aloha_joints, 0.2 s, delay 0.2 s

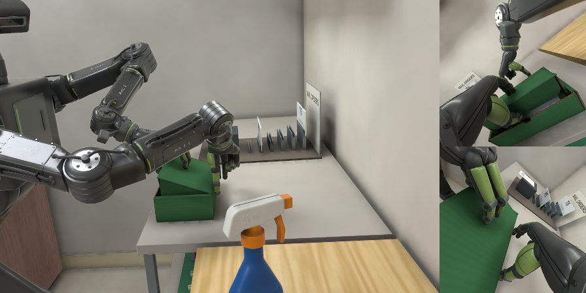R joints 73 15 -57 59 89 -80 -49, 580 -30 875, -1 0 -100, 9 100 0, 88, tips 15 -5 124, 24 98 125, 6 98 125, -10 40 66, -21 39 60. L joints 109 11 -114 123 40 -89 121, 457 -15 912, 38 -1 -92, -92 1 -38, 47, tips 15 -22 125, 23 -83 125, 7 -84 125, -10 -40 64, -22 -39 58. Torso joints 330. Base. Camera 632 -1008 1272, -4 96 -29, 100 3 -7
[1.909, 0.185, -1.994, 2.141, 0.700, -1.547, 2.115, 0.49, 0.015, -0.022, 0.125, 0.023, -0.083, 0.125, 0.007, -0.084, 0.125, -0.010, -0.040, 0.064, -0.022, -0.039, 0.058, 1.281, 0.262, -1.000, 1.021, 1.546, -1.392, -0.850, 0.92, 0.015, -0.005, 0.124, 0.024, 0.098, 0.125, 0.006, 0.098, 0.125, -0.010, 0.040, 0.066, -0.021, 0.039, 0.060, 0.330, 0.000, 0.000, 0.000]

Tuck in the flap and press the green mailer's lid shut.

[1.920, 0.251, -1.890, 2.002, 1.055, -1.369, 1.853, 0.53, 0.015, -0.021, 0.124, 0.023, -0.087, 0.125, 0.007, -0.085, 0.126, -0.010, -0.040, 0.063, -0.022, -0.039, 0.057, 1.285, 0.260, -1.000, 1.018, 1.548, -1.395, -0.850, 0.92, 0.015, -0.005, 0.124, 0.024, 0.098, 0.125, 0.006, 0.099, 0.125, -0.010, 0.040, 0.065, -0.021, 0.039, 0.060, 0.328, 0.000, 0.000, 0.000]
